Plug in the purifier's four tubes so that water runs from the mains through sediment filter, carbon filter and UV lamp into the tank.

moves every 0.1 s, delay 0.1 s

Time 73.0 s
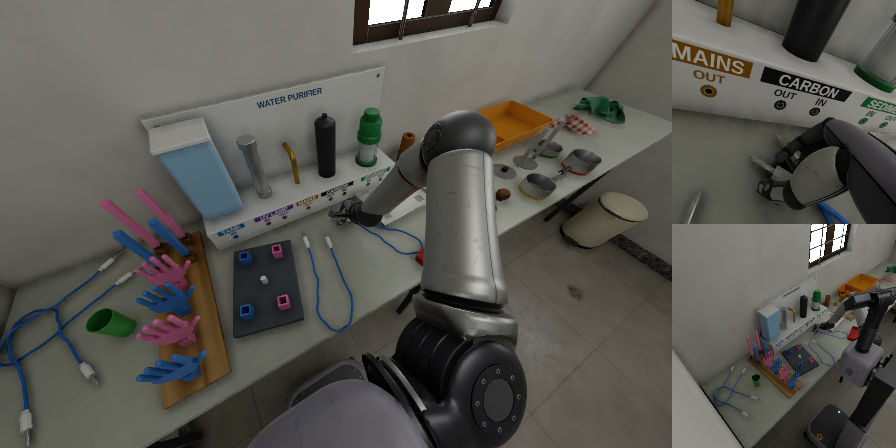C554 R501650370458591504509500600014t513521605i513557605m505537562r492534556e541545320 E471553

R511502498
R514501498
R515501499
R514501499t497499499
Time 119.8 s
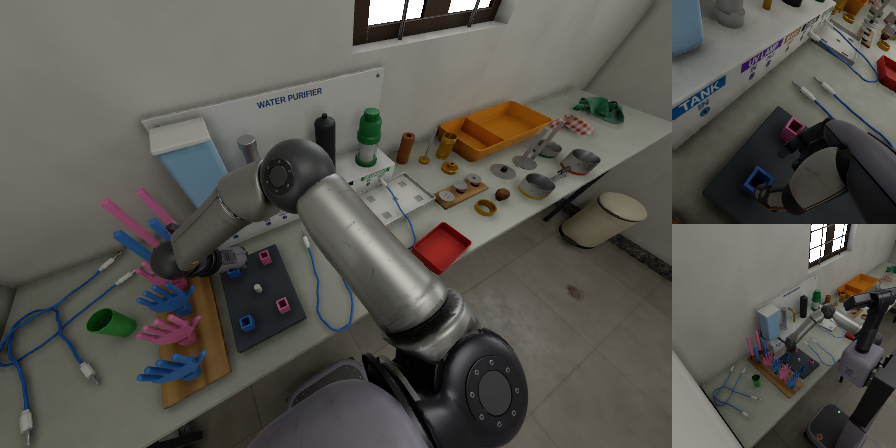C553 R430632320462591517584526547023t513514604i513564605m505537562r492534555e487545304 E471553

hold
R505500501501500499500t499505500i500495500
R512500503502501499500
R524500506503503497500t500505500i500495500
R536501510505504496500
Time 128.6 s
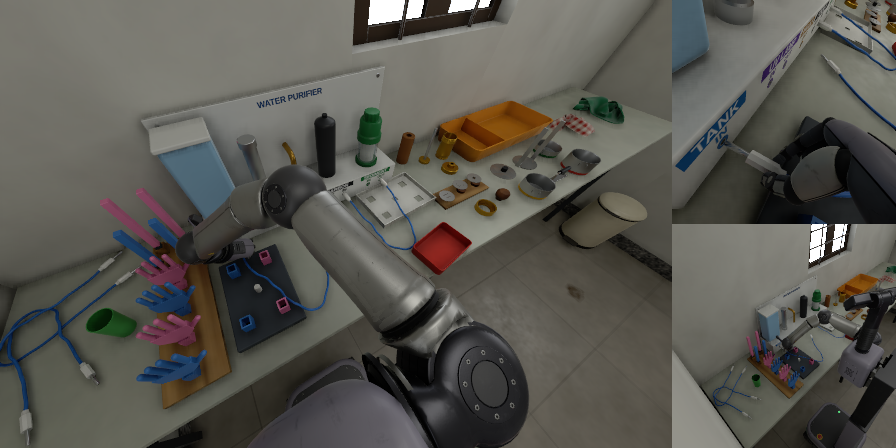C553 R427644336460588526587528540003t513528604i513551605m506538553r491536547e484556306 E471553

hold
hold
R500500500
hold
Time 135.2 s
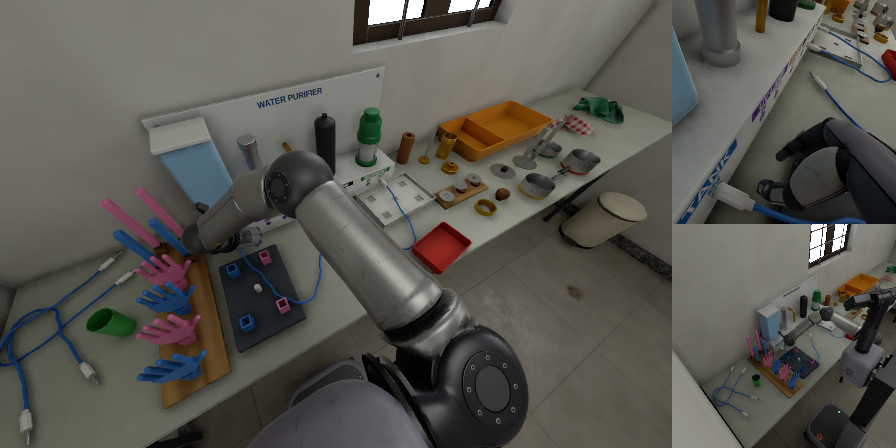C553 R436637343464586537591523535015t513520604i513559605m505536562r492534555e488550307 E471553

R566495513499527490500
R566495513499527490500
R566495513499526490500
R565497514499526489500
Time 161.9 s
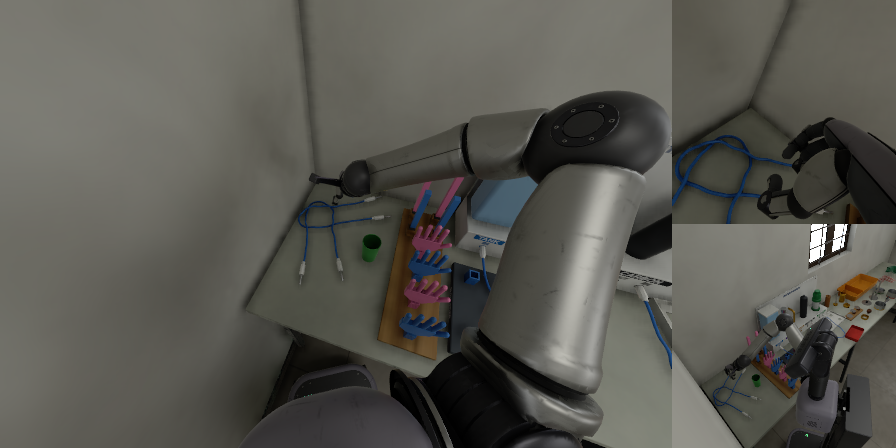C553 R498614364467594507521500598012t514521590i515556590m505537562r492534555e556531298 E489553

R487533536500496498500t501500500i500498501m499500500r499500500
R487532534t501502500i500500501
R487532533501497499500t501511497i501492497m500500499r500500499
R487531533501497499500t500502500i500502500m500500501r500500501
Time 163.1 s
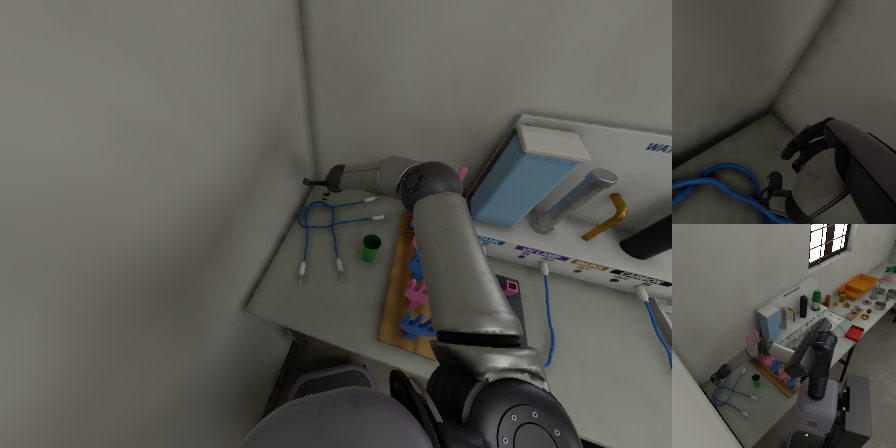C554 R489642392471596503512500599009t515524591i515555591m505537563r491534556e535561314 E489553

hold
hold
hold
R500498498
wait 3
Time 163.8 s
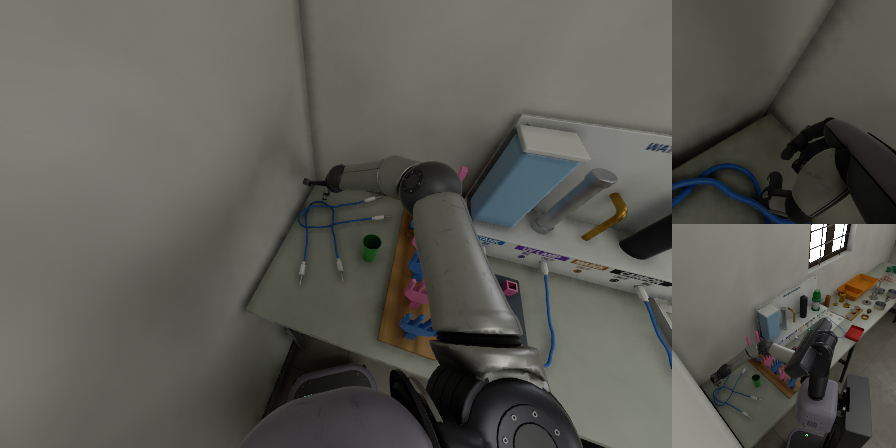C554 R489641392471596503512500599009t515524591i515555591m505537563r491534556e535561314 E489553

R498503500
R497508501500501500500
R494516502500502500500
R492522503500503500500
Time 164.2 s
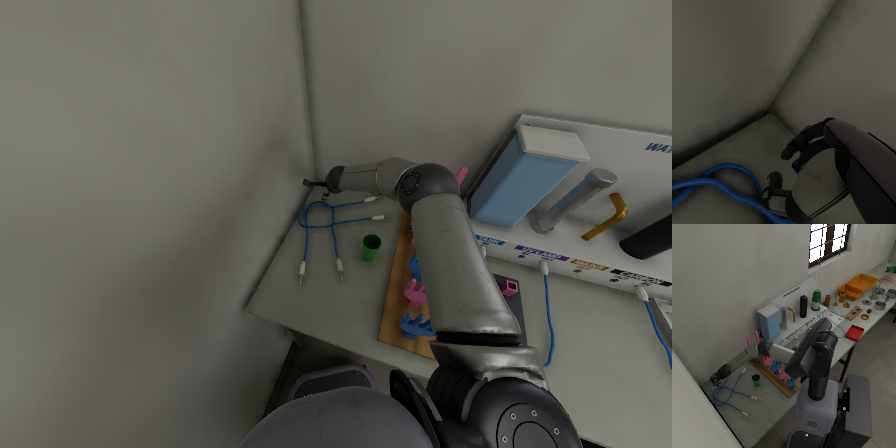C553 R488643393471596504512500599009t515524591i515555591m505537563r491534556e534562314 E489553

R492523503
R493521502
R494517500
R495515500
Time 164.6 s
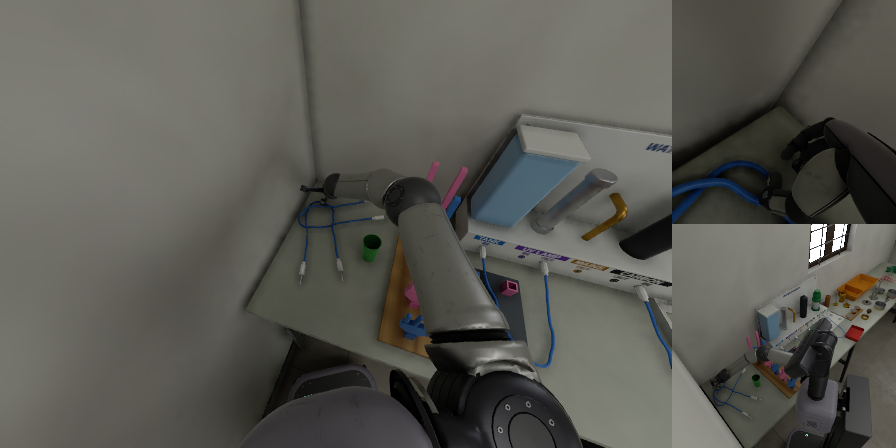C554 R486651394471596504514500599009t515524591i515555591m505537563r491534556e530569314 E489553

R495512500
R496509500
R498506499
hold
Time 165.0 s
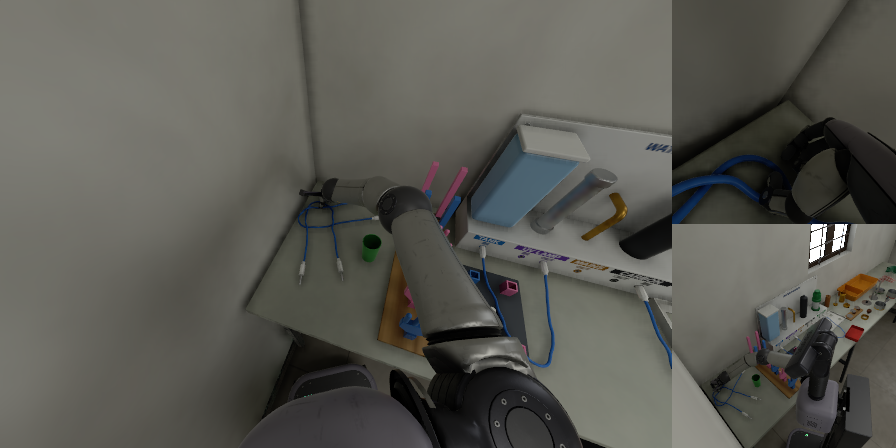C553 R485655394471596504514500599009t515524591i515555591m505537563r491534556e528574314 E489553

hold
hold
R499502499t500505500i500496501
hold
Ri500495500
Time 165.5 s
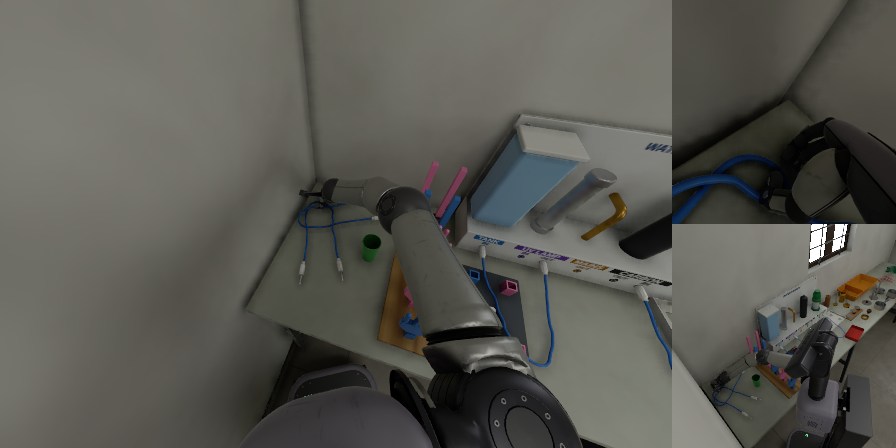C553 R485655394471596504514500599007t515525591i515553592m505537563r491534556e528574315 E489553

Ri501495500
Ri501495500
Rt500499500i501495500
Rt500498500i500495500
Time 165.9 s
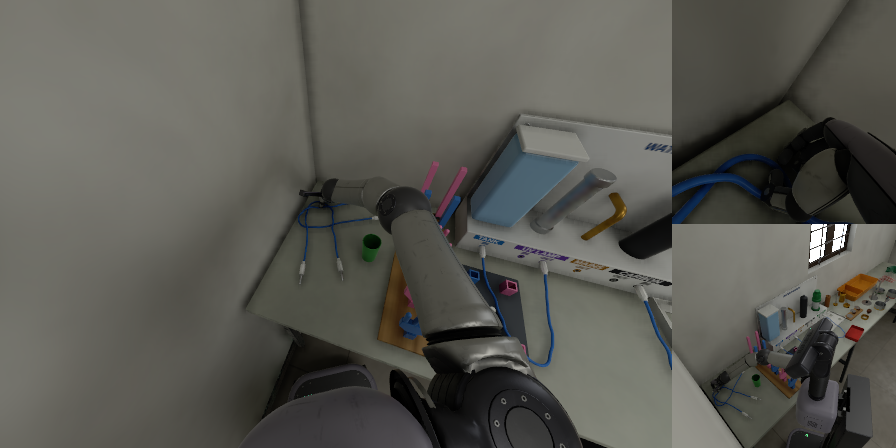C553 R484655394471596504514500599002t515527591i516548592m505537563r491534556e528574315 E489553

Ri500495499
Ri501495499
Rt500499500i501495498
Ri501495498
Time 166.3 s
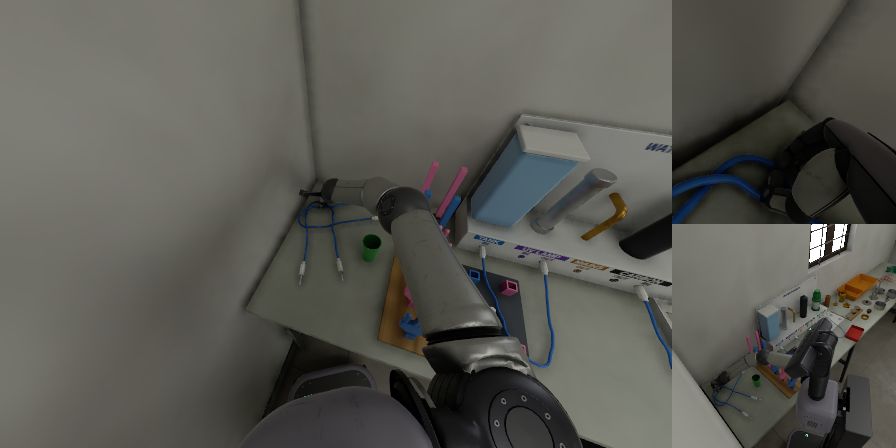C553 R485655394471596504514500599002t515525590i516543592m505537563r491534556e528574314 E489553

Rt500504499i500498498m500500499r500500499
Rt500506499i500497498m500500497r500500497
hold
Rm500500497
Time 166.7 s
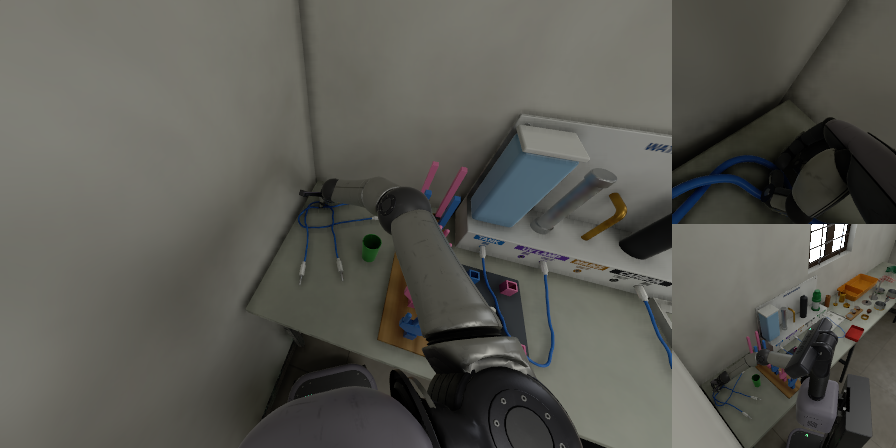C553 R484655394471596504514500599000t514526590i516542591m505537561r491534554e528574314 E489553

Rt501506498i501496497m500500497r500500498
Rr500500498
Rm500500497r500500498
Rr500500498
Rm500500497r500501498
R500500500
R500496500m500501498
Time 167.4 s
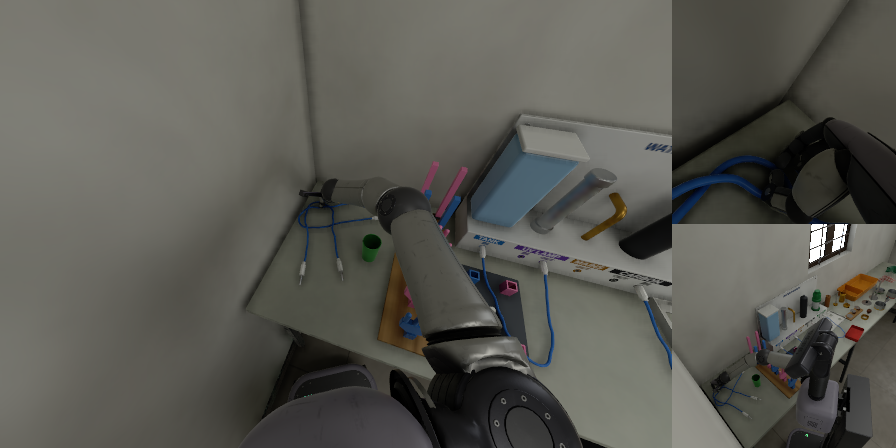C553 R484655394471596504515500599000t515527590i516542591m505537555r491534550e528574314 E489553

R500493500r500501499
R501489499
R501487499
R501486498
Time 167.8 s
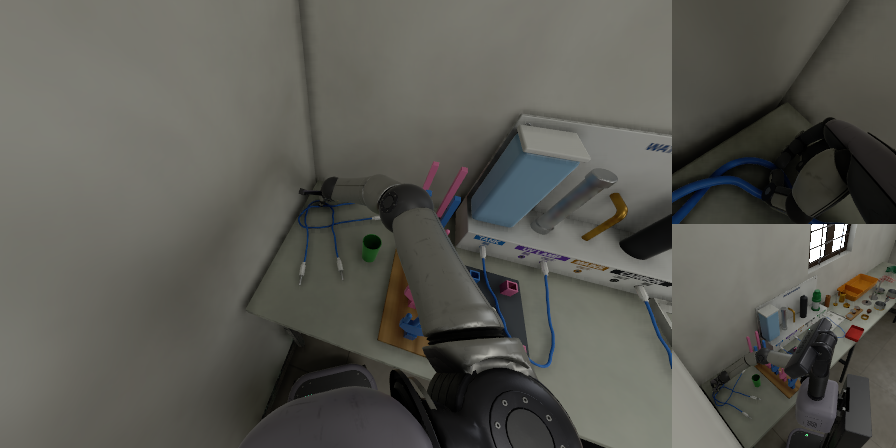C554 R485653394471596504514500599000t514527590i516542591m505538554r491535549e529573314 E489553

R501488498
hold
R500496499
hold
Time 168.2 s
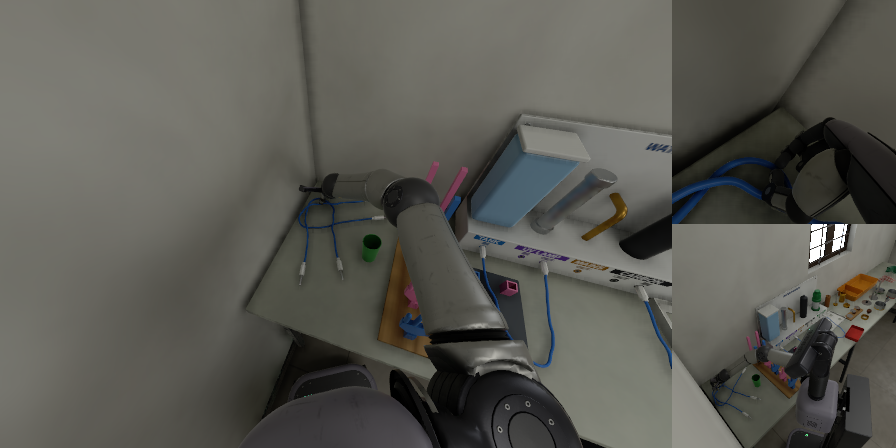C553 R485650394471596504514500599000t514527590i516542591m505538554r491536548e530569314 E489553

hold
hold
R501492500t501506498i501494497
R503485501500501500500t501509496i502492495
R506472502500501501500t501511495i502490493r500500499
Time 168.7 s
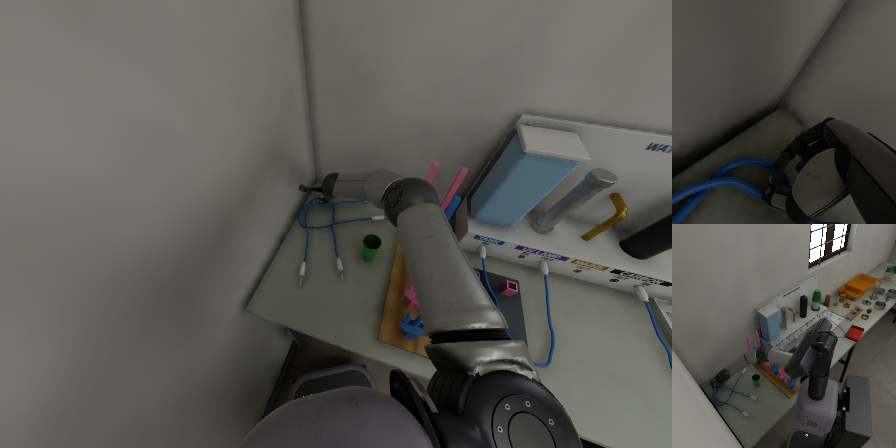C554 R485649394471596504514500599000t514527590i516542591m505538554r491536548e530569314 E489553

R508464503500501501500t501512495m500500499
R510456505500501501500r500501499
R510454505500501501500
R510453504500502502500
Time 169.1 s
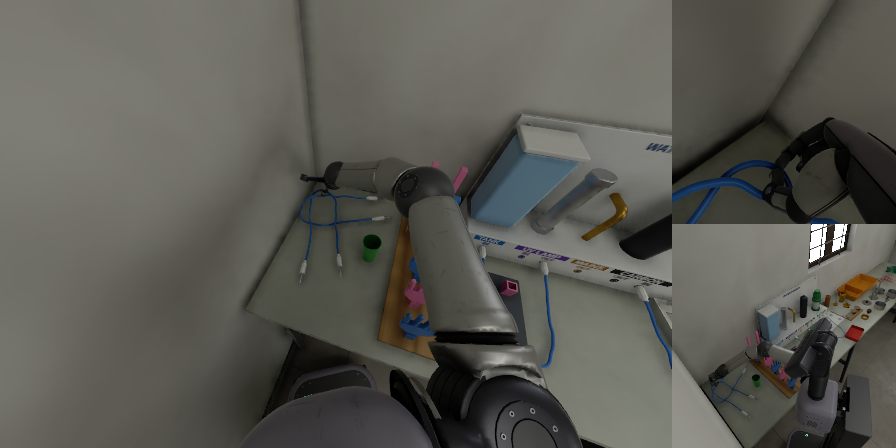C554 R488639395470595505516500599000t514528591i516542592m505538553r491536548e534563314 E489553

R510452504
R510450503501502502500
R510448502501501502500
R509446500501501502500
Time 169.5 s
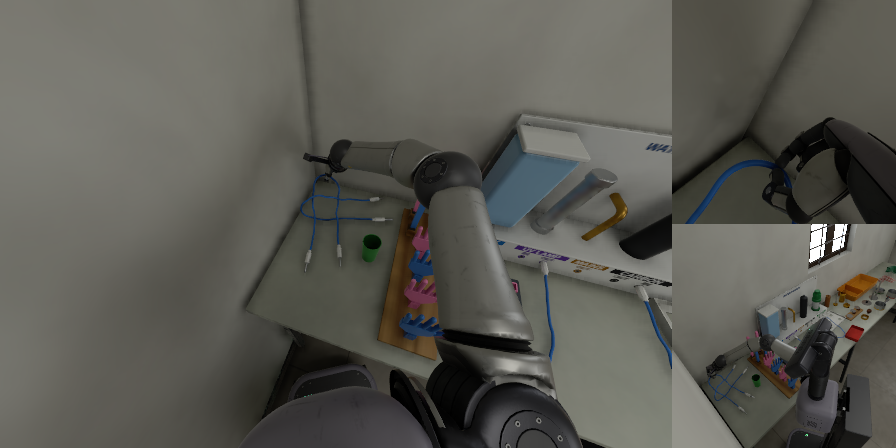C554 R491623397468595505518500598000t514528591i516542592m505538553r491536547e540555313 E489553

R509445498500501502500
R508443497500501503500
R508442496500502503500
R508441495501501503500
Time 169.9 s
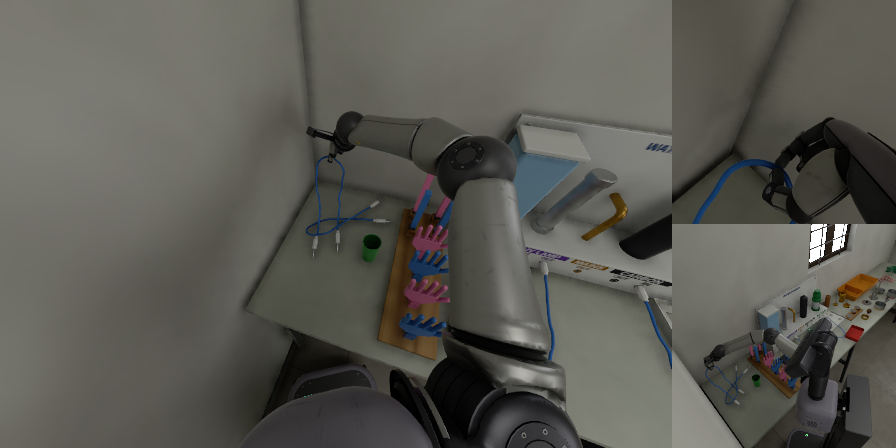C554 R495605398466594507519500598000t514528591i516542592m505538553r491536547e545547310 E489553

R508440495501501503500e509477488
R508440495501501503500
R508440496501502503500
R508441496501502503500
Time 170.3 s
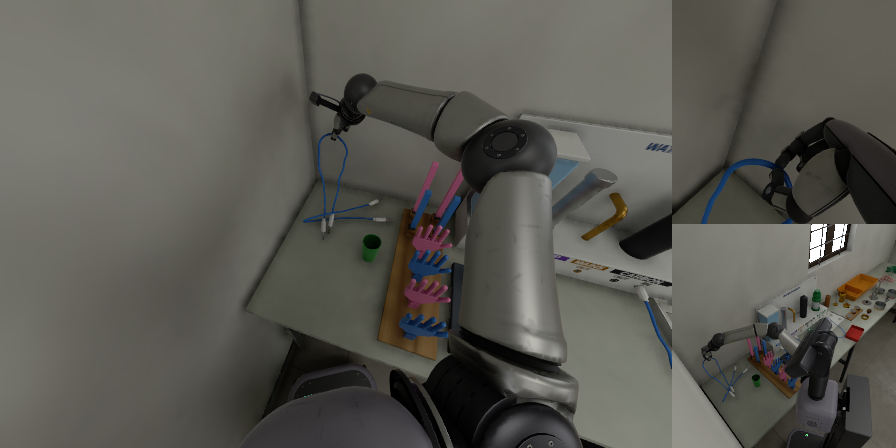C553 R497585397462592508521500598000t514528591i516542592m505538553r491536547e549540306 E489553

R507441496501501503500
R507442496500501503500
R507446496500501503500
R505456496
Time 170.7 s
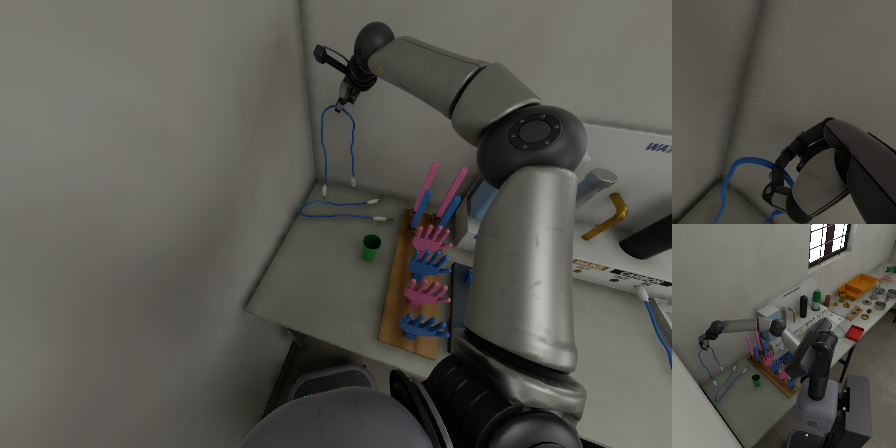C553 R500566396459591509523500597000t514528591i516542592m505538553r491536547e550535303 E489553

R503468496
R502482497
R500490498
R499496499501500500500
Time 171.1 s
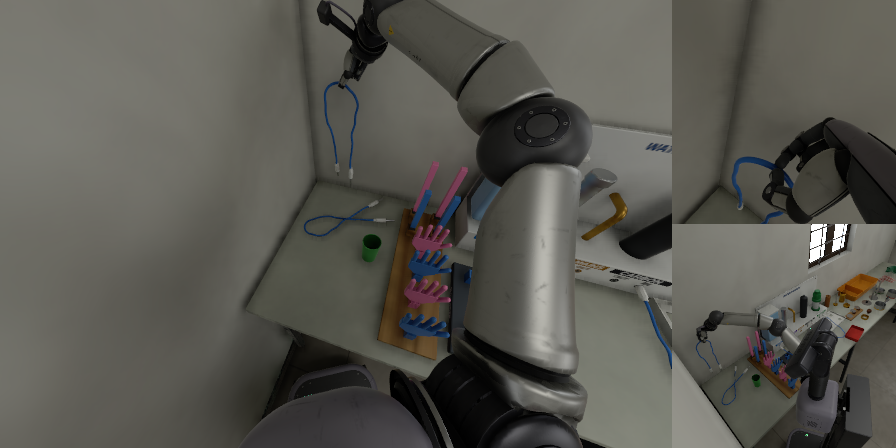C553 R502554395458590510523501597000t514528591i516542592m505538553r491536547e548533302 E489553

hold
R499499499
hold
hold
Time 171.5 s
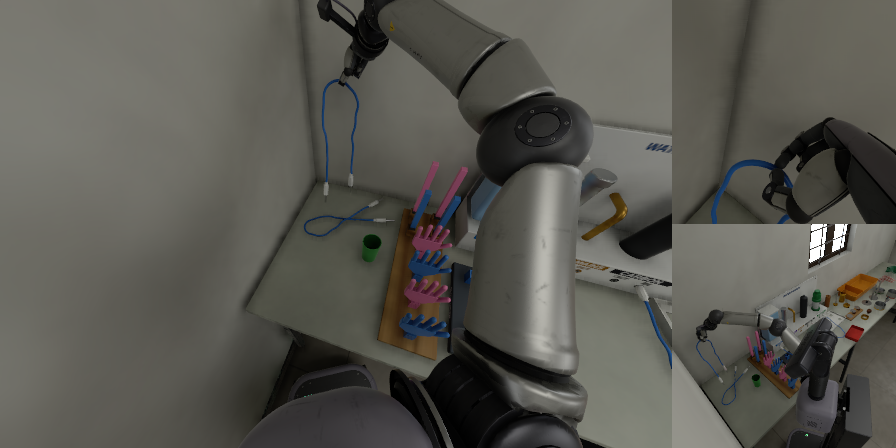C553 R502553395458590510523500597000t514528591i516542592m505538553r491536547e548533302 E489553

hold
hold
hold
hold
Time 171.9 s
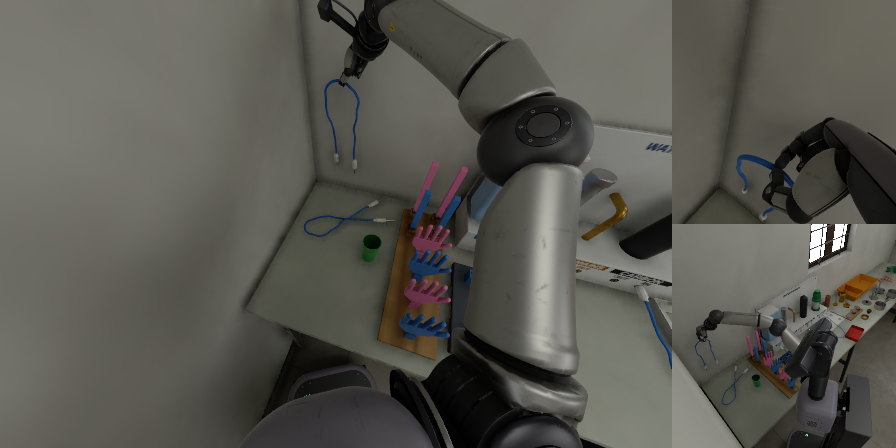C553 R502553395458590510523500597000t514528591i516542592m505538553r491536547e548533302 E489553

hold
hold
hold
hold
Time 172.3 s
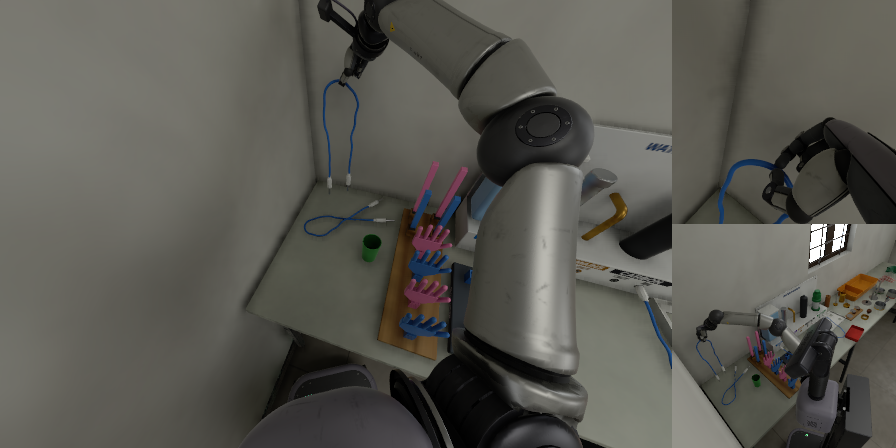C553 R502553395458590510523500597000t514528591i516542592m505538553r491536547e548533302 E489553

hold
hold
hold
hold
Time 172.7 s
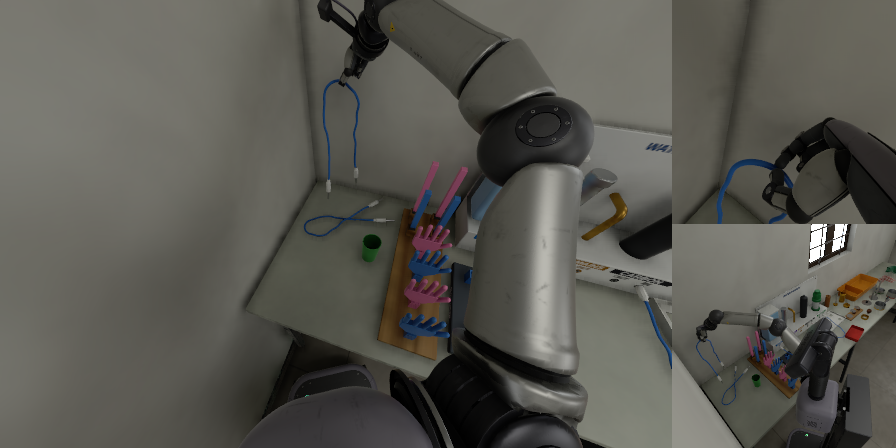C553 R502553395458590510523500597000t514528591i516542592m505538553r491536547e548533302 E489553

hold
hold
hold
hold
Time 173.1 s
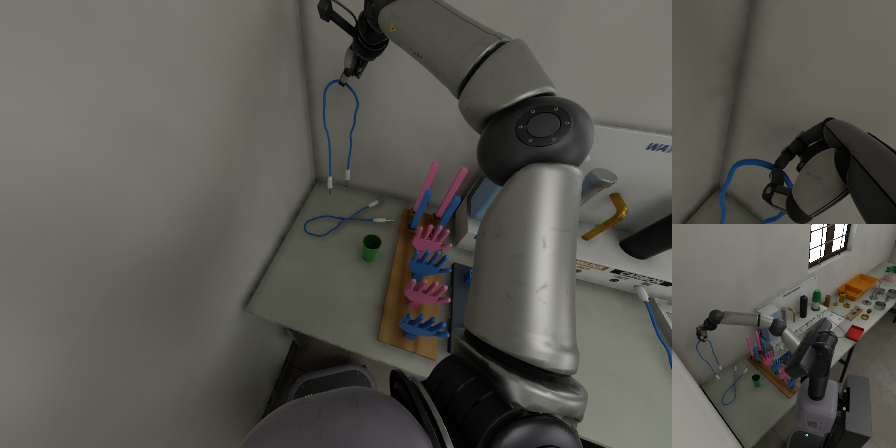C553 R502553395458590510523500597000t514528591i516542592m505538553r491536547e548533302 E489553

hold
hold
hold
hold
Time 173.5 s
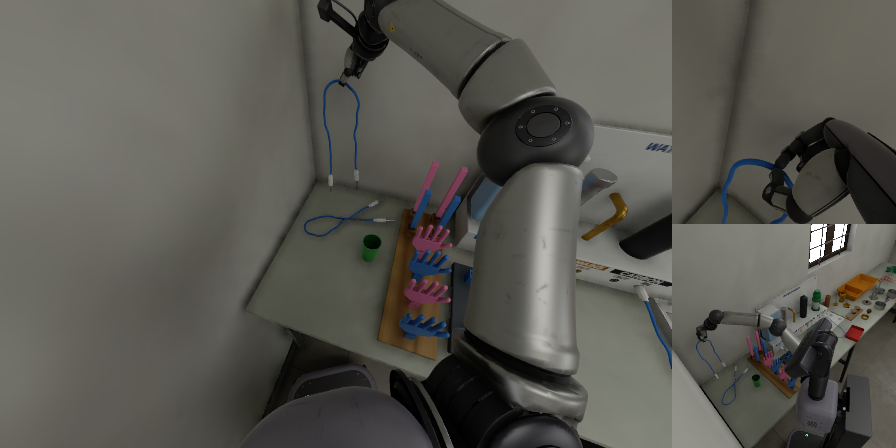C553 R502553395458590510523500597000t514528591i516542592m505538553r491536547e548533302 E489553

hold
hold
hold
hold
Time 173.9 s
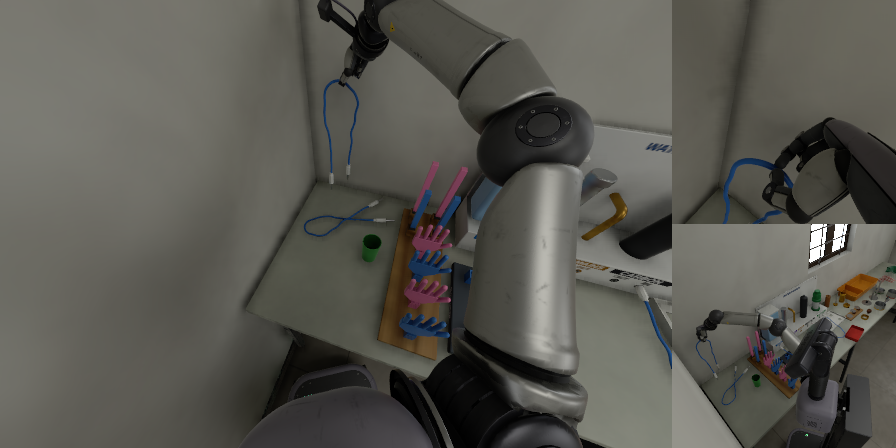C553 R502553395458590510523500597000t514528591i516542592m505538553r491536547e548533302 E489553

hold
hold
hold
hold
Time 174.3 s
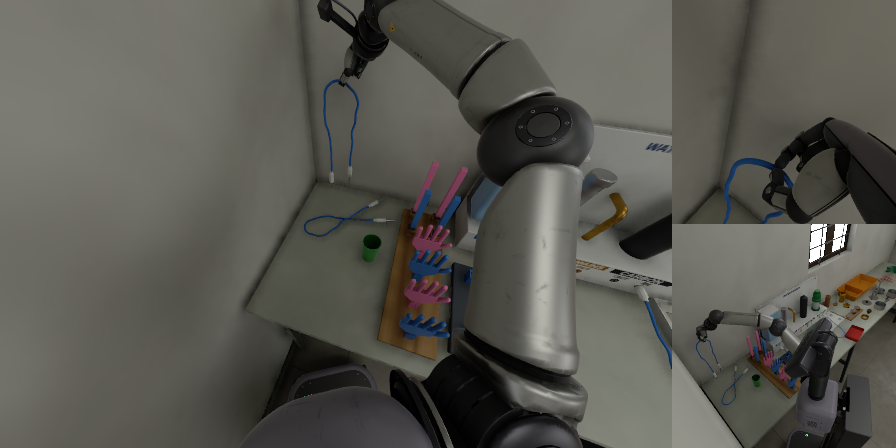C553 R502553395458590510523500597000t514528591i516542592m505538553r491536547e548533302 E489553

hold
hold
hold
hold
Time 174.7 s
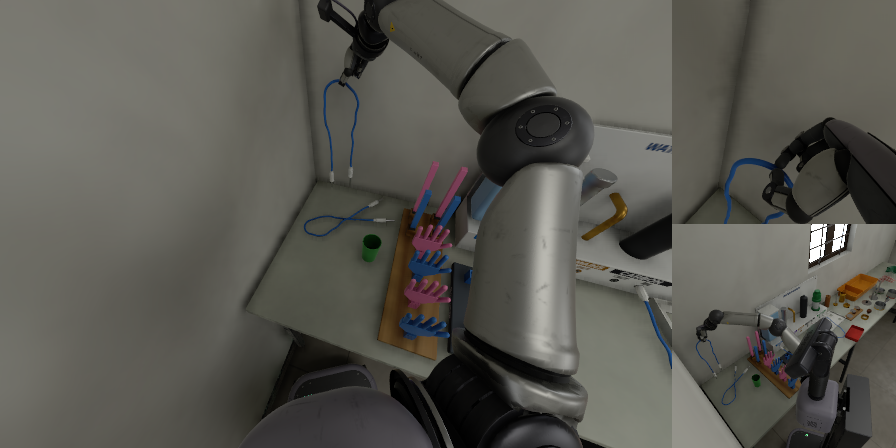C553 R502553395458590510523500597000t514528591i516542592m505538553r491536547e548533302 E489553

hold
hold
hold
hold
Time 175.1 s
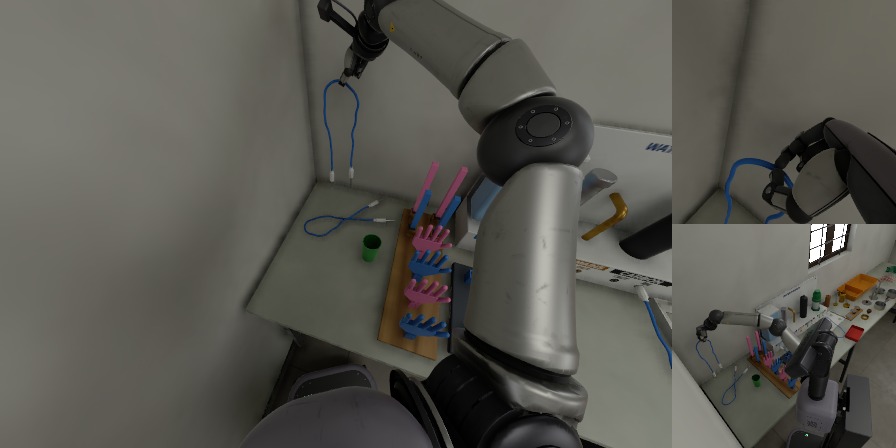C553 R502553395458590510523500597000t514528591i516542592m505538553r491536547e548533302 E489553

hold
hold
hold
R499494494
R500489488500501501500
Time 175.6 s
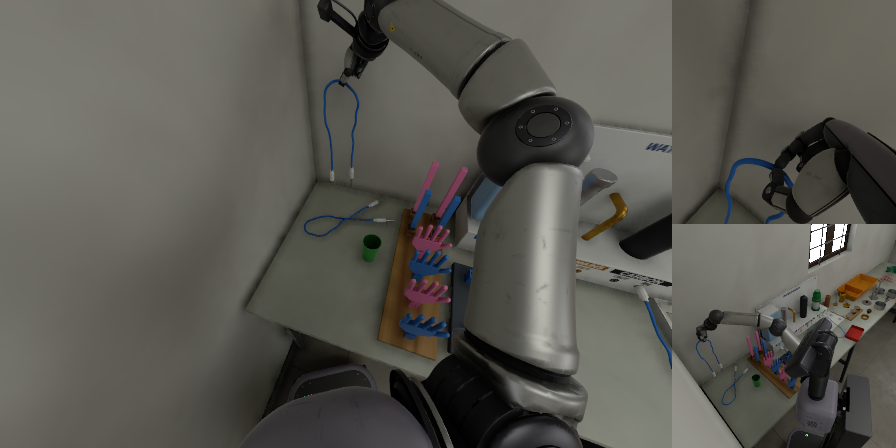C553 R502553395458590510523500597000t514528591i516542592m505538553r491536547e548533302 E489553

R501478478
R502470470
R502462463501501502500
R502460460
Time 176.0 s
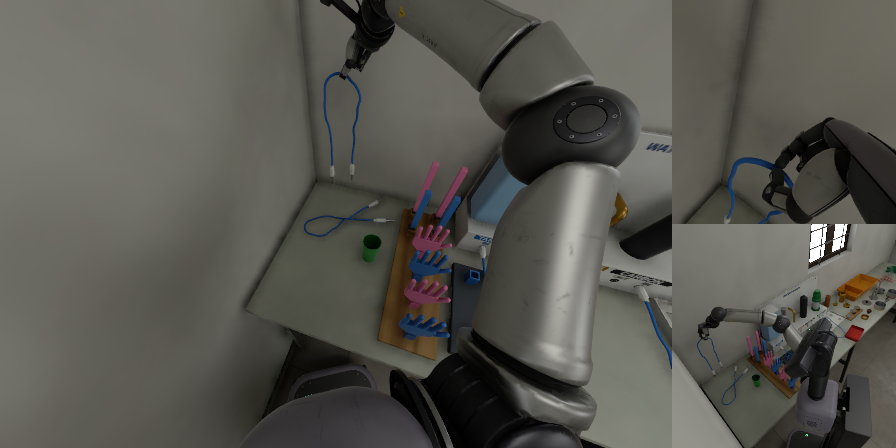C554 R502547388457590511524500597000t514528591i516542592m505538553r491536547e552529298 E489553

R502458458500501502500
R503459458500501502500
R503460457e514481472
R504463456500501501500
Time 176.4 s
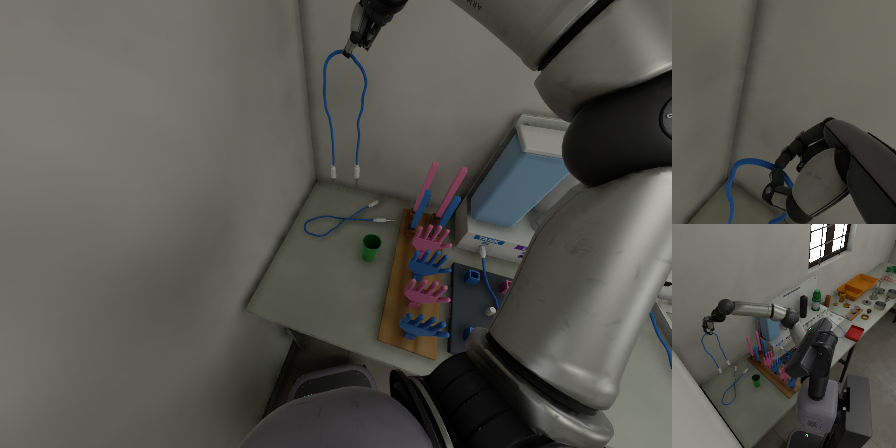C553 R504533375454588512526500597000t514528591i516542592m505538553r491536547e558523290 E489553

R504467454500501501500
R504472452
R505477451500500501500e523497477
R506481450e526504483
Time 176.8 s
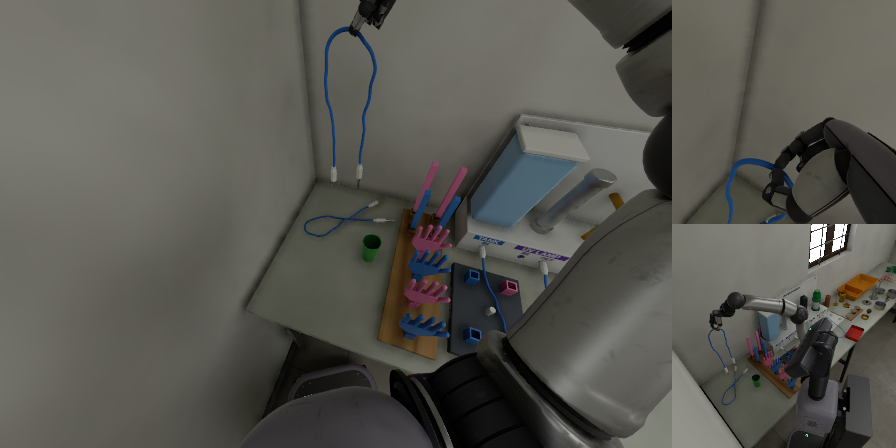C553 R505523360453588513527500596000t514528591i516542592m505538553r491536547e563518281 E489553

R507485450500499501500e528510488
R507488450e527513491
R507490450500498500500e525514493
R507491449e522515495
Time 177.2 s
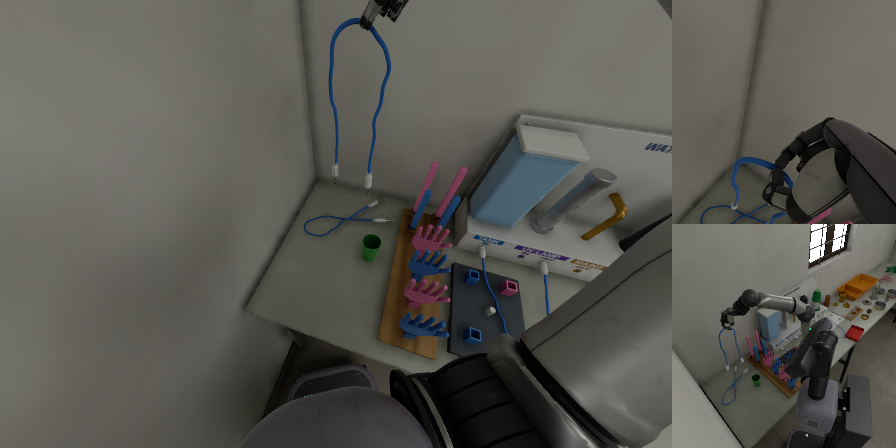C553 R508518344452587513526500597000t514528591i516542592m505538553r491536547e572520276 E489553

R507491450500498500500e519514497
R507491452e516513498
R505492461e511509498
R503494472e507506499
